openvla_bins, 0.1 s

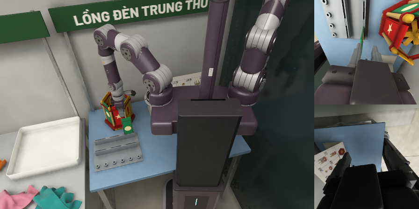R 517 -101 1176, 5 72 69, 34 64 -69, 94. L -214 50 1307, 4 73 69, -11 -68 72, 30. Base. Camera 1140, -5 -72 -69

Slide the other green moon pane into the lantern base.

128 128 128 128 128 128 255 132 135 130 128 123 123 81 128 128 128
